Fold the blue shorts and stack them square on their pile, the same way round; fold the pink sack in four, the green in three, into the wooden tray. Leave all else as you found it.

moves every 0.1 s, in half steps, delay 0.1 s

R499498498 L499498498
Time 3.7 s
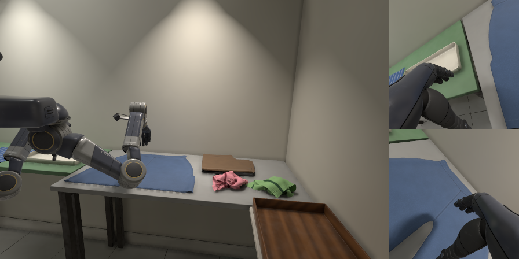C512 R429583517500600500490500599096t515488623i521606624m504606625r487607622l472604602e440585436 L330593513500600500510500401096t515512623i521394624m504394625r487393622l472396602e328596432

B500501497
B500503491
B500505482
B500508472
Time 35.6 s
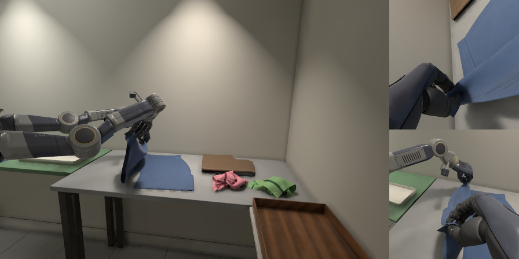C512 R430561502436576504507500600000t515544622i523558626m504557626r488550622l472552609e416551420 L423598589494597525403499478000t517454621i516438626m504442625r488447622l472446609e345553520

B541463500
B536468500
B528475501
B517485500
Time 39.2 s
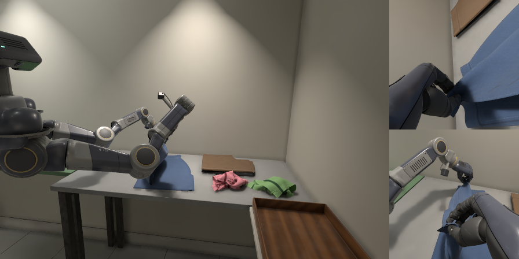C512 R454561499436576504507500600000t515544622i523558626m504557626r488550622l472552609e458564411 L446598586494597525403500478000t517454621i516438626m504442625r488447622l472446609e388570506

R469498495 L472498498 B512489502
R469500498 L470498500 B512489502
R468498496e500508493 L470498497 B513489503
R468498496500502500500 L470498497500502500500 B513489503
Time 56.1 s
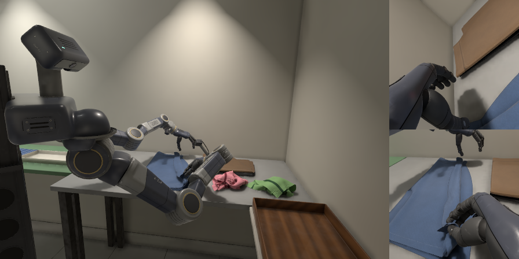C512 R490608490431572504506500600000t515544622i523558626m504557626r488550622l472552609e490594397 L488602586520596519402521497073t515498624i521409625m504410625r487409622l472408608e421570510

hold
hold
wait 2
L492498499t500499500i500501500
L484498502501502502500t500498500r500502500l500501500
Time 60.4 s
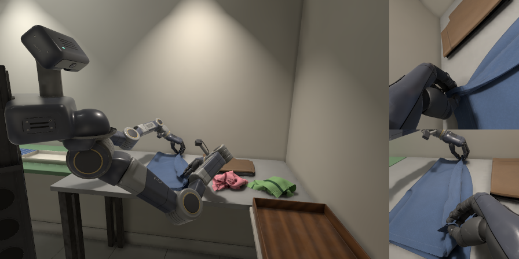C512 R490608490431572504506500600000t515544622i523558626m504557626r488550622l472552609e490593397 L474615591513598514401513502000t516454620i520440625m504440624r487442622l472440610e414572517

L502498496t503477487i500519492m500509497l500503500
Lr500502500
hold
Lt503476487
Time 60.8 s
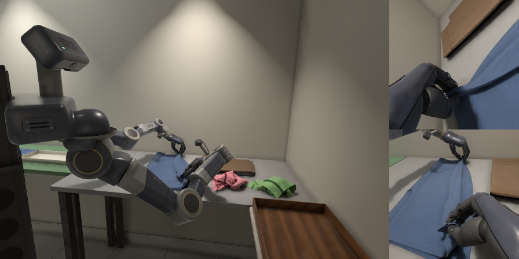C512 R490608490431572504506500600000t515544622i523558626m504557626r488550622l472552609e490593397 L475615591513598514401513502000t517454620i522440625m504441624r487445622l472443610e414572517

Li498520492
Lr500501500
Lm501509496l500501500
Lt504475487i501521492
Lr500501500
Lt504475486m500509497l500501500
R493492498 L496494498t504474485i501522491m500510496r500501500
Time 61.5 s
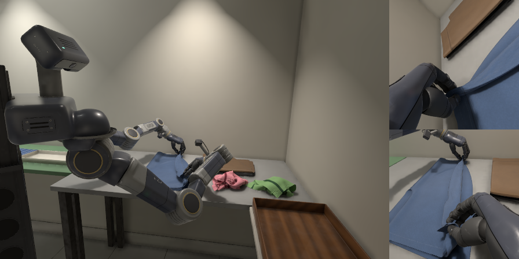C512 R490608490431572504506500600000t515544622i523558626m504557626r488550622l472552609e490593397 L475615591513598514401513502000t516454621i519440625m504441624r487446622l472444610e414572517

R487486499500500503500 L492488499498500501500l500501500
R481480501 L489484498498502501500r500501500
R475474503501500504500 L484480499498502501500m501510496l501501500
R470466502501500504500e504496499 L480476500497502500500
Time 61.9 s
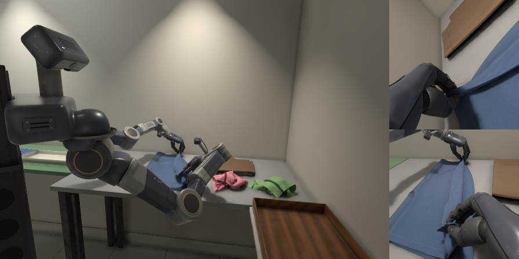C512 R486604491429571504506500600000t515544622i523558626m504557626r488550622l472552609e489594397 L473612591512598513401512503000t515454621i518440626m504442625r487447622l472445610e414571518

R462462503500500507500e504494499 L478474501497502500500
R461458504500502507500 L477472502498502501500t504473485
R461460504502502506500 L476472501498502501500i501522491
R462460506502500506500 L474474499497502500500r500501500
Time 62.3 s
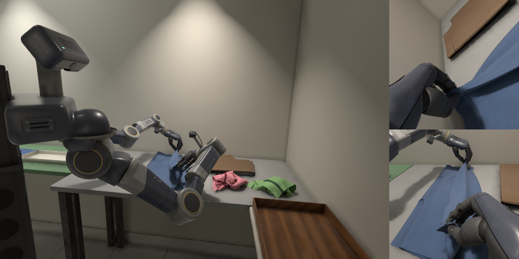C512 R478595492426567505507500600000t515544622i523558626m504557626r488550622l472552609e490593397 L468607592512599511401512504000t515454621i517440625m504443625r487447622l473445610e413570519

R462458506499500506500 L476474501497502500500i503523491
R462458506499500506500 L474476502497502500500l500501500e499482508
R461460504502500506500 L472476503m501510496e499484508
R461458504502500506500 L473474500499502498500t505472484
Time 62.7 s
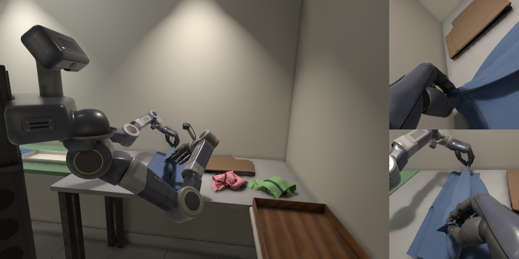C512 R471588493424565505507501600000t515544622i523558626m504557626r488550622l472552609e490592399 L463603592513599509401512505000t515455622i516441626m504443625r487448622l473446610e413567520

R461458504501500504500 L473474500
R462460506501500504500 L473476500499502498500r500501500
R462460506499500506500 L471478501
R461460504499498506500 L471478501497502500500
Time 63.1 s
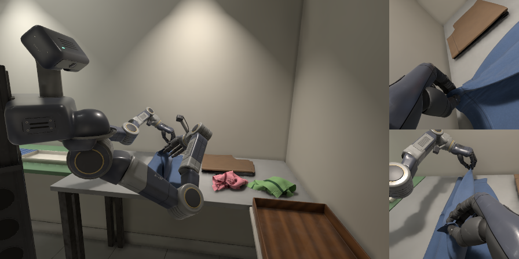C512 R463579495422562505507500600000t515544622i523558626m504557626r488550622l472552609e491590402 L458597593514599508401514507000t515455622i516441626m504443625r487449622l473446610e412566521

R461460504502500506500 L471478501
R459460505e505486514 L471478501499502498500
R459462505501500504500e508482514 L471478501
R459464505 L471480501499502498500
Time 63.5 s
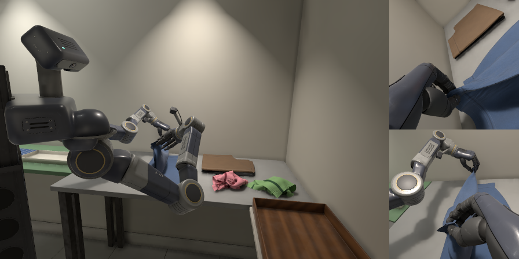C512 R454570496420559505507500600000t515544622i523558626m504557626r488550622l472552609e492588405 L452593593515599507401514508000t515455622i516441626m504443625r487449622l473446610e411565523

R459464505501500504500 L471480501
R456466505501500504500 L470482502499502498500
R456466505501500504500 L470482500497502500500
R456468505501500504500 L470482500497502500500
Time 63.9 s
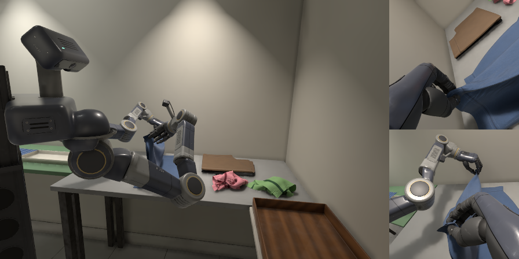C512 R445563498418557505506500600000t515544622i523558626m504557626r488550622l472552609e492585410 L445589594516599506402515509000t515455622i516441626m504443625r487449622l473446610e408563525

R455468506 L470482500
R454468504500500503500 L470484502499502498500
R454470504 L470484502
R452472505502500503500 L470484500497502500500
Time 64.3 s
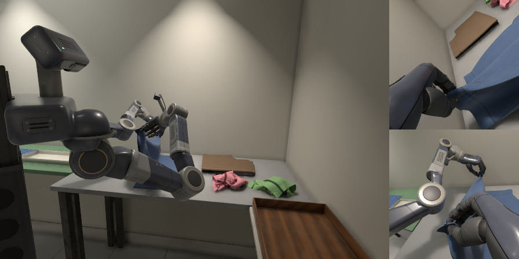C512 R434555500416555505506501600000t515544622i523558626m504557626r488550622l472552609e491581415 L438586595517598504402516510000t515455622i516441626m504443625r487449622l473446610e405562528

R452472505502500503500 L470486500497502500500
R460476502 L473488500
R467480502 L478490501500502500500
R474484502500500503500e499484513 L484492499
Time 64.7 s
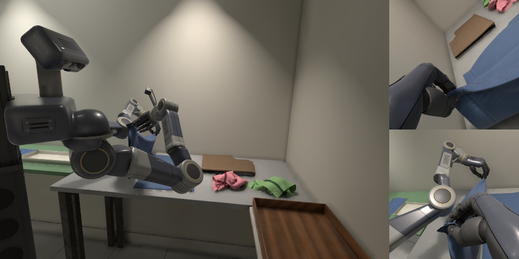C512 R425550501416554505506500600000t515544622i523558626m504557626r488550622l472552609e490578420 L433584596517598502402517511000t515455622i516441626m504443625r487449622l473446610e403560530

R483488500 L489494498
R490494497 L493496498497500500500
L498496497
L499496496500500500500
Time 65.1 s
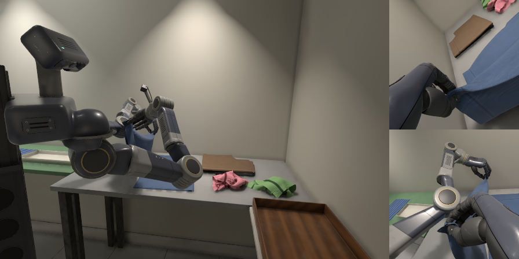C512 R422549501415553505506501600000t515544622i523558626m504557626r488550622l472552609e490576421 L431583596517598501402517511000t515455622i516441626m504443625r487449622l473446610e401560531

R500498497
hold
hold
hold
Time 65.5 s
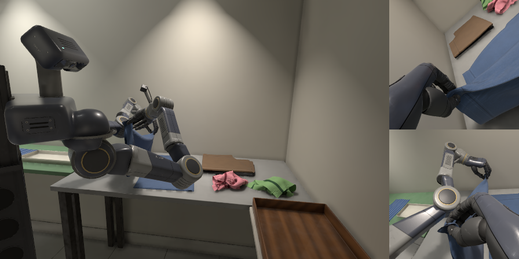C512 R422549501415552505506500600000t515544622i523558626m504557626r488550622l472552609e490576421 L431583596517599501402517512000t515455622i516441626m504443625r487449622l473446610e402560530

hold
hold
L500498497
hold
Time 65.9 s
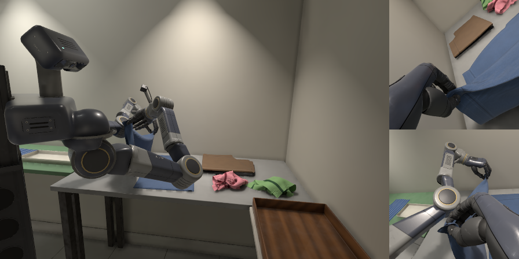C512 R422549501415553505506500600000t515544622i523558626m504557626r488550622l472552609e490576421 L431583596517599501402517512000t515455622i516441626m504443625r487449622l473446610e402560531

hold
hold
hold
hold
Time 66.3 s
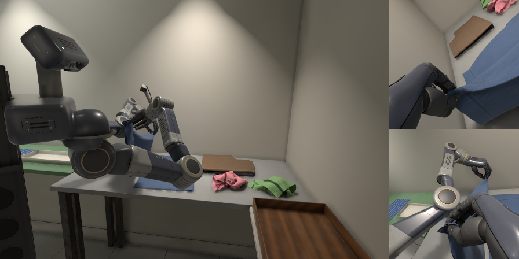C512 R422549501415553505506500600000t515544622i523558626m504557626r488550622l472552609e490576421 L431583596517599501402517511000t515455622i516441626m504443625r487449622l473446610e402560531

hold
hold
hold
hold
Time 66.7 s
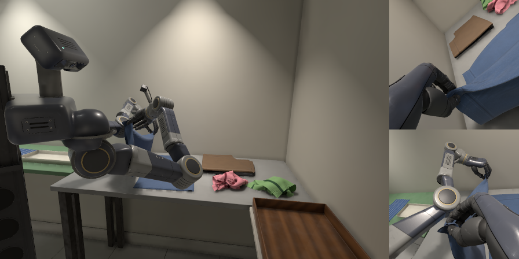C512 R422549501415553505506500600000t515544622i523558626m504557626r488550622l472552609e490576421 L431583596517599501402517511000t515455622i516441626m504443625r487449622l473446610e402560531

hold
hold
R502504496 L502500496501500502500
R506512495501500502500 L506504495504498505500
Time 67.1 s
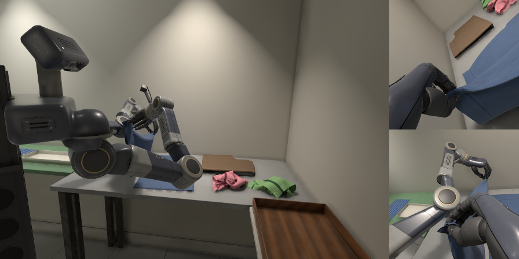C512 R422549501415553505506500600000t515544622i523558626m504557626r488550622l472552609e490576421 L431583596517599501402517511000t515455622i516441626m504443625r487449622l473446610e402560530

R512520496501500504500 L512506493506498508500
R516526495502500506500 L517508493507498510500
R522534493502500506500 L521510495507496512500
R524538492500500507500 L522514493508496514500
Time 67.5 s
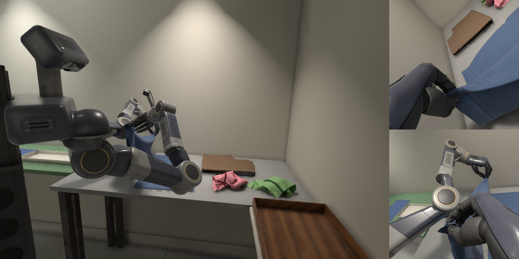C512 R425554501413550506506500600000t515544622i523558626m504557626r488550622l472552609e489583417 L434585595511599505401510510000t516455622i516441626m504443625r487449622l473446610e405562528

R527538493 L522516493508496514500
R529536492 L522516493508498511500
R529534492 L522514493507498510500
R531532492 L522516493505498511500
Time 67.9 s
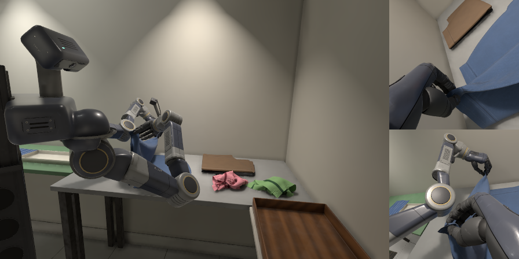C512 R431562500412547506507500600000t515544622i523558626m504557626r488550622l472552609e487590412 L438589595501599511400500508000t516455622i516441626m504443625r487449622l473446610e409564525

R533532491 L521516495505500511500
R536532491 L521516495505500511500
R536530491e499512478 L521516495507498510500
R536528491e499510478 L521516495507498510500
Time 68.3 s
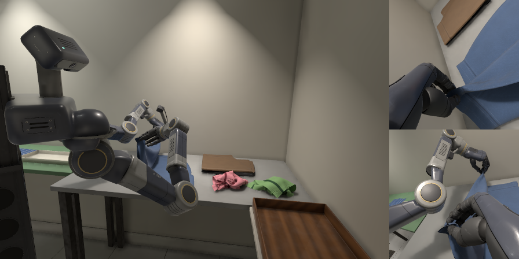C512 R439569499412547506506500600000t515544622i523558626m504557626r488550622l472552609e486594407 L443593595492599515401491507000t516455622i516441626m504444625r487449622l473446610e411566522

R536528491e497512482 L520516493504500509500
R537528490e495512484 L518516494504500509500
R537528490e497510485 L519518496506500508500
R536528491e497510485 L521516495506500508500
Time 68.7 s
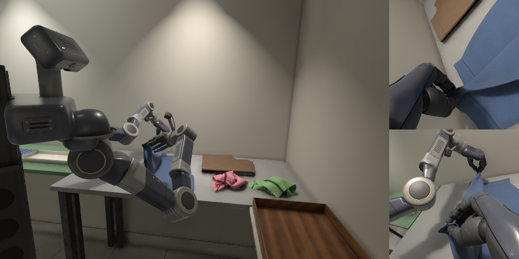C512 R447576498412547506507500600000t515544622i523558626m504557626r488550622l472552609e486597403 L447597594485597518402484506000t516455622i516441626m504444625r487449622l473446610e413567520

R536530491e498508487 L520516493504500509500
R536530491 L521516495506498508500
R536530491 L521516495506500508500
R536530491 L521516495506500508500
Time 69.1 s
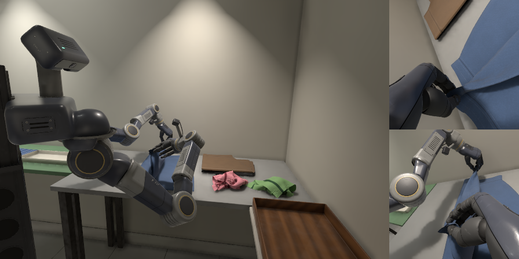C512 R455583496412547506507500600000t515544622i523558626m504557626r488550622l472552609e485599400 L452601594479595522403477505000t516455622i516441626m504444625r487449622l473446610e414568519

R536530491500500497500 L519514496505500506500
R534528492 L518516494505500506500
R534528492499500496500 L521514495506500508500
R534530492500500493500 L521516495506502508500
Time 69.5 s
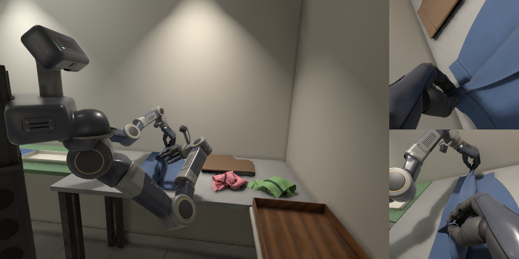C512 R463590495413548506506500600000t515544622i523558626m504557626r488550622l472552609e484599399 L456605593473593525404471504000t516455622i516441626m504444625r487449622l473446610e415568518

R534530492500500490500 L521514495505502506500
R534528492499500491500 L520516493505502506500
R534526492499500491500 L520514493505502506500
R534528492499500488500 L521514495503502508500
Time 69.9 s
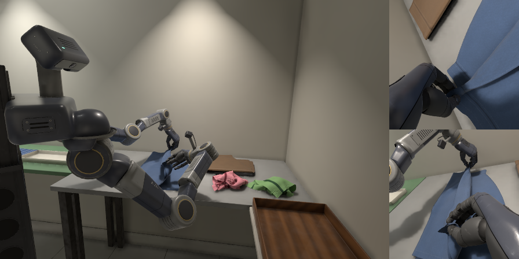C512 R471597494416554505506500600000t515544622i523558626m504557626r488550622l472552609e485599398 L461609593468590529406465505000t516455622i516441626m504444625r487449622l473446610e416566518

R533528491499500488500 L519514496505502506500
R533528491499500488500 L518514494505500506500
R530524493499500488500 L518512494505502506500
R524520495500500490500 L512508496504502505500
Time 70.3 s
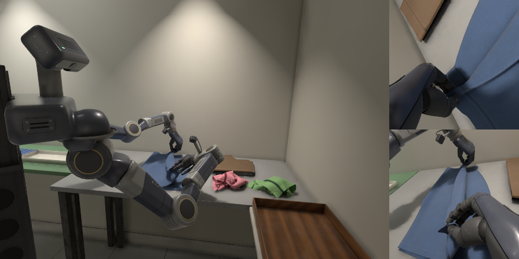C512 R479603492421561505506500600000t515544622i523558626m504557626r488550622l472552609e486598397 L466612592463588531408460504000t516455622i516441626m504444625r487449622l473446610e415561520

R516514495500500493500 L506508495
R512508496499500496500 L501504494503500500500
R505504496 L498502494
Rm501488494 L498500494
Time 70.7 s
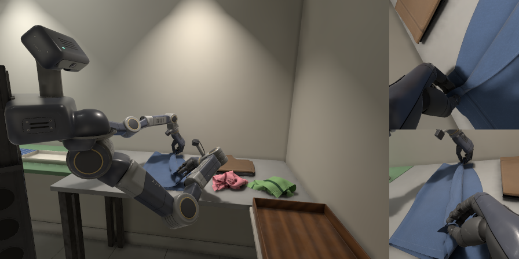C512 R483606492424564505506500600000t515544622i523558626m504557626r488550622l472552609e487597397 L468614592462586533409458504000t516455622i516441626m504444625r487449622l473446610e415560520

hold
hold
hold
hold
R505498496500502497500e508492497 L499498496498500497500
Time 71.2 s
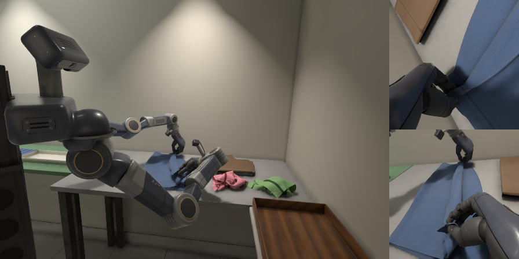C512 R483607492424564505506500600000t515544622i524558626m505557626r488550622l472552609e487597397 L468614592462586533409458504000t516455622i516441626m504444625r487449622l473446610e415559520

R512500496 L504498495498500494500
R515500494 L505498496499500491500
R514502492499500498500 L504502495500502490500
R515502494 L502500496500500490500
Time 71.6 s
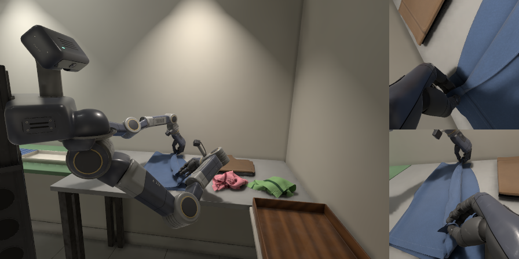C512 R486607491425565506507500600000t515544622i524558626m505557626r488550622l472552609e488596396 L470614592467589532407464505000t516455622i516441626m504444625r487449622l473446610e416561519

R514502495500500497500 L502502493500500490500
R514502495500500497500 L504498495499500488500
R514502495 L504500495499500488500t504472484
R509498496500500497500t503522489i496483493m500491496r500501500l500502500 L500498497t503480490i504519493m500507497r500498500l500499500
